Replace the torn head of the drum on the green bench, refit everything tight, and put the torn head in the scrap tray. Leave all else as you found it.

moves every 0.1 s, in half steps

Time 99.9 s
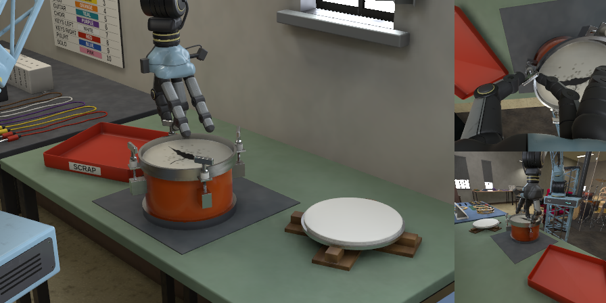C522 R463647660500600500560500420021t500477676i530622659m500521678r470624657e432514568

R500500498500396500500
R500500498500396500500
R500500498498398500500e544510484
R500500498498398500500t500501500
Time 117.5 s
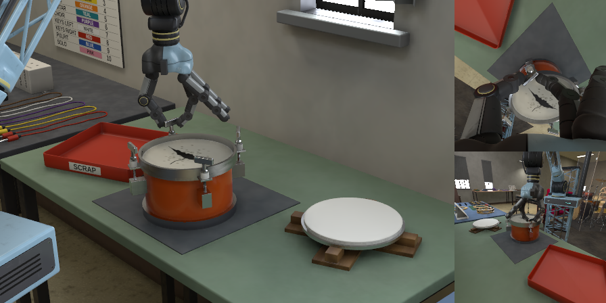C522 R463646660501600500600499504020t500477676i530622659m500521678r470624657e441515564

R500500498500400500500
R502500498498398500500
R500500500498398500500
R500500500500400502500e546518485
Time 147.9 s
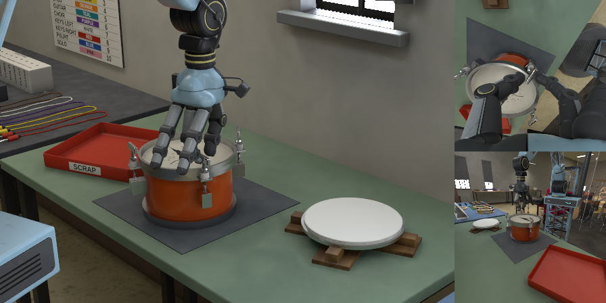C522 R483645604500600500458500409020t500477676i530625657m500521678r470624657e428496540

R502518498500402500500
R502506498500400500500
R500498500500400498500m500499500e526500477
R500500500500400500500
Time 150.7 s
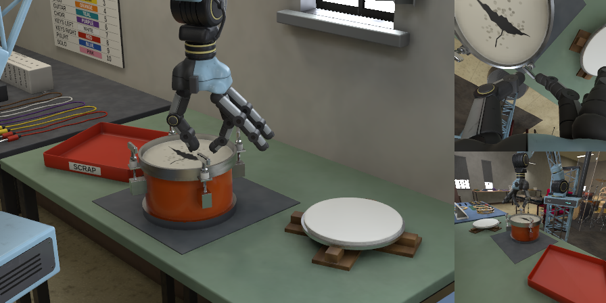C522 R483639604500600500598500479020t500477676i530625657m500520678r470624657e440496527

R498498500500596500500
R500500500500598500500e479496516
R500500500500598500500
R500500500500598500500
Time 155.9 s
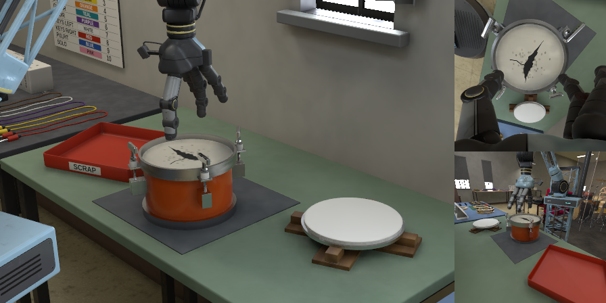C522 R473636632500600500542500591142t500420678i530620660m500585678r470620660e454506535

Rt500448476m500545481r500497501
Rm500523486
Rr500499500
hold
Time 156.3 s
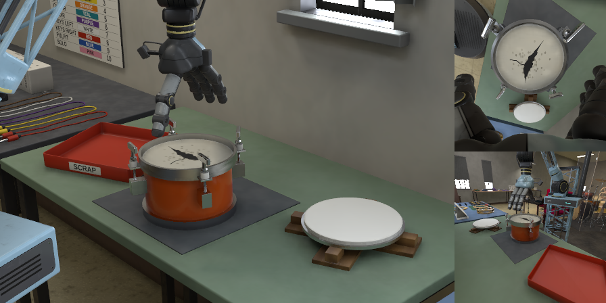C522 R473636632500600500542500591152t500383659i530619660m500617661r470618660e454506535

hold
Rt500498498
R500502500t500506505i500497502m500497502r500497502
R500508500502500500500t500510508i500493504m500493504r500493504
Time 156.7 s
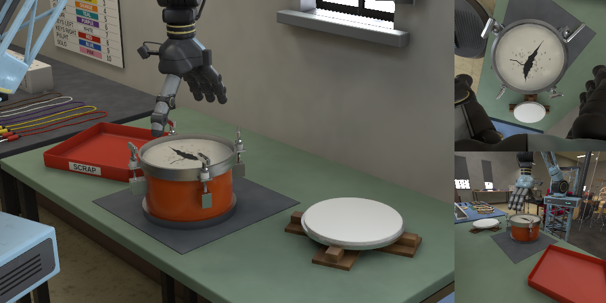C522 R473636632500600500542500591152t500383658i530617661m500617661r470617661e454506535

R500514498t500513511i500490507m500489507r500490507
R500518498502500500500t500512509i500489507m500488508r500488508
R500518500t500511508i500490506m500489507r500490507
R498518500t500511507i500491505m500490507r500490506
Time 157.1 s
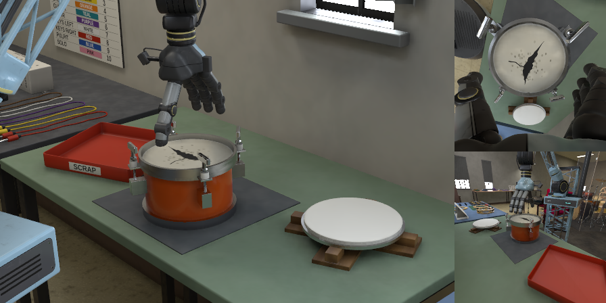C522 R473640632500600501542499591152t500396669i530605669m500604669r470604670e455507536

R498518500t500510507i500491506m500490507r500490507
R500518498t500510506i500490507m500490507r500489507
R500516500t500510505i500490507m500489506r500489506
R500516500t500511503i500489505m500488504r500489504
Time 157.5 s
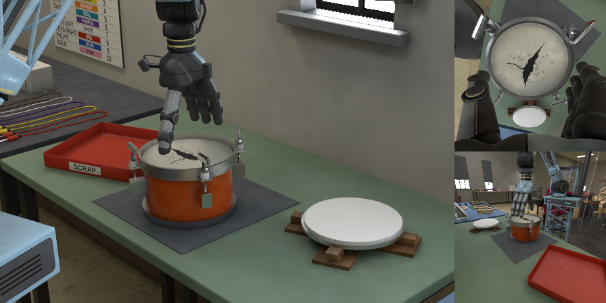C522 R473643632500600501542499591152t500407675i530594676m500592677r470592677e456508537

R500516500t500508501i500489503m500489502r500489502
R500518498t500504500i500490501m500494500r500494500
R500518498t500497500i500495500m500497500r500496500
R498518500t500497500i500497500
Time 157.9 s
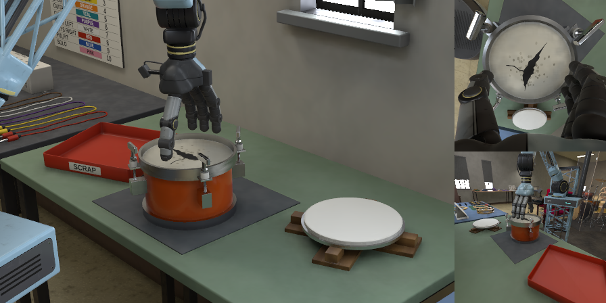C522 R473647632500600501542499591149t500411676i530583678m500583678r470583678e457509538

R498518500t500502500m500499500
R500518498
R500516498t500504500
R500516500t500502501i500498500m500498500r500497500
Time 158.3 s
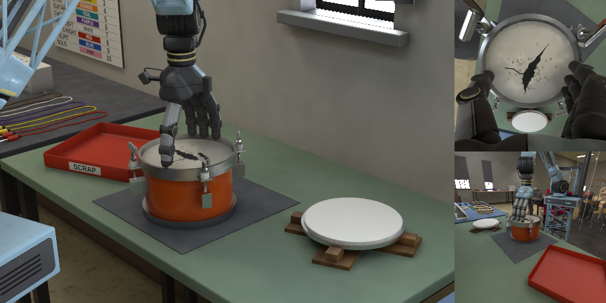C522 R473650632500600501542499591145t500414676i530582678m500582678r470583678e458511540

R500516500t500500499i500500499m500500499r500499500
R500514500t500502500i500499500m500499500
R500510498t500501499i500501500m500502500
Rm500501500r500501500
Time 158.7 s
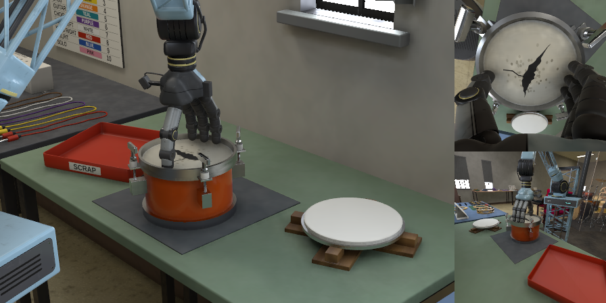C522 R473653631500600501542499591144t500415676i530582678m500582678r470582678e458512541

Ri500501500
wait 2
R500502500t500497500i500503500m500503500r500503500
R500504500t500495500i500505500m500505500r500505500
R500506500t500494500i500504500r500504500
R500508500
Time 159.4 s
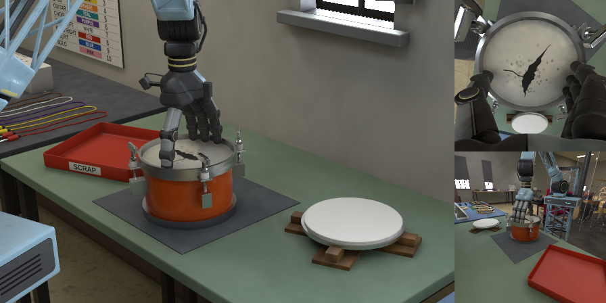C522 R473653632500600501542499591152t500412676i530586678m500587678r470586678e458512541

R500508500t500497500
Rt500497499
Rt500497499
Ri500502500r500502499
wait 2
Rt500488495i500512496m500499500r500510497
Ri500518492r500515494
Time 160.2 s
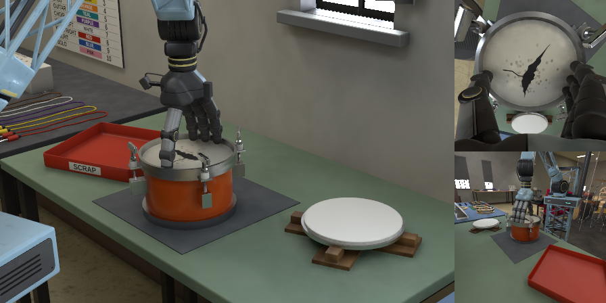C522 R473653632500600501542499591152t500411676i530586679m500587678r470586679e459512541

Rt500487495m500498500r500518492
Rt500485494i500518492r500518492
Rt500482492i500518492m500498501r500518492
Rt500477488i500518491m500499501r500518491
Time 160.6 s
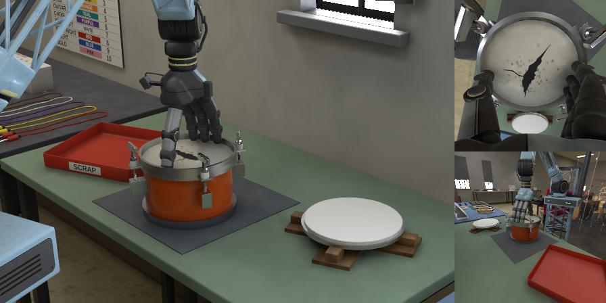C522 R473653631500600499542501591149t500413678i530588678m500586678r470588678e459513542

R500510500t500473484i500518491
hold
Rt500478488i500517492m500501499r500514494
Rt500475487i500518492r500517493
Rt500475487m500503499r500518492
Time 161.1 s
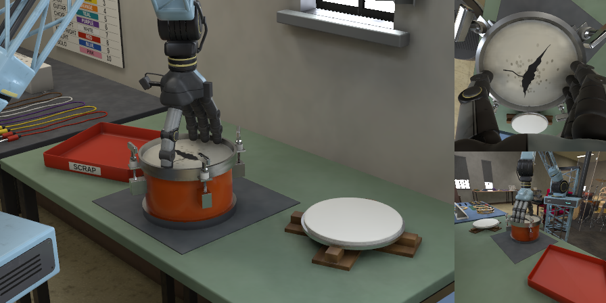C522 R473653632500600500542500591151t500412676i530586679m500586678r470586678e459512541

Rt500474486
Rt500472484m500502500
Rt500470483m500499501
R500506502
hold
R500504500
R500502500
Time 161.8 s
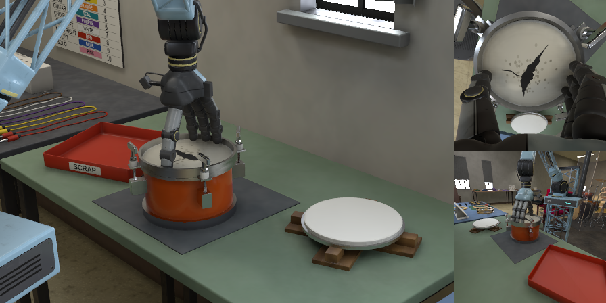C522 R473653632500600501542499591152t500409676i530584680m500587678r470584679e459512541

R500500500
R500488498
R500472498
R498456500e490482479
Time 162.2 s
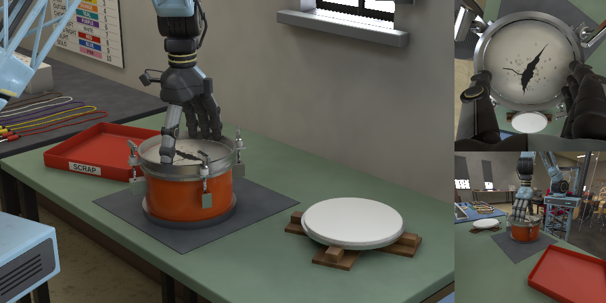C522 R473650632500600501542499591152t500409676i530584680m500587678r470584679e458511540

R498446500
R502444500
R502454500
R500468500
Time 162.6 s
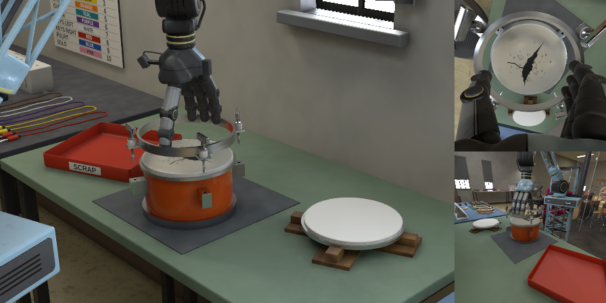C522 R473641632501600501542498591152t500409676i530584680m500587678r470584679e455507536

R500480500
R500486500
hold
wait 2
R496498503
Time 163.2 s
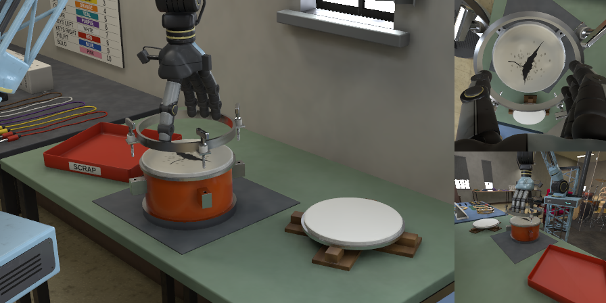C522 R473639632500600501542499591152t500409676i530584680m500587678r470584679e454506535

R492498510
R485498517
R478496524
R469496532
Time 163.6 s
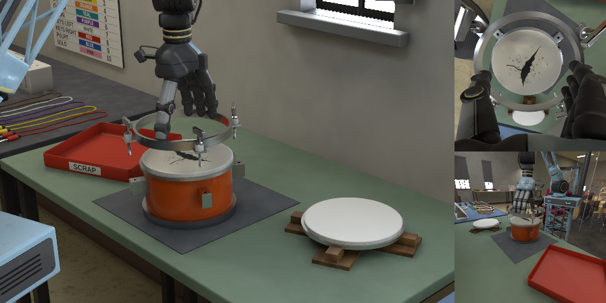C522 R470639635500600501542499591152t500409676i530584680m500587678r470584679e453507538

R463496541
R455498551e495514538
R450498560e493518542
R441496568e489520551
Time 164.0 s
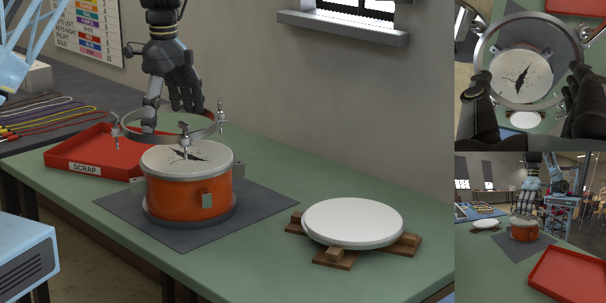C522 R462639645501600501542499591152t500409676i530584680m500587678r470584679e452510545

R435498575502502500500e484522558
R427496581
R428498582
R426496583
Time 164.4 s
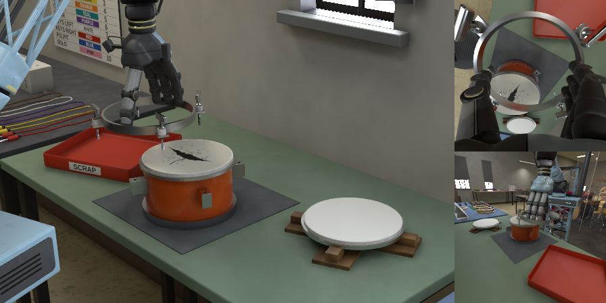C522 R448639660501600501543499590152t500409676i530584680m500587678r470584679e448515557

R426496583
R427496581e475538564
R433498577500502500500
R440502570
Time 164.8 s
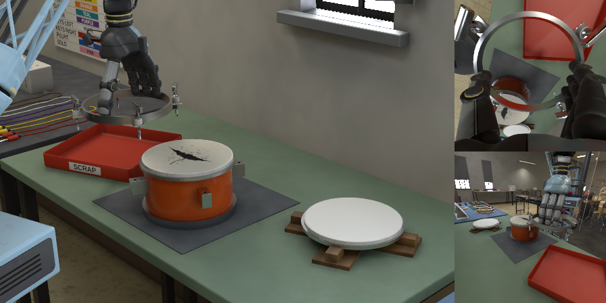C522 R434639677501600501544499590152t500409676i530584680m500587678r470584679e443522571

R445506563
R453516551
R461522544
R470532536
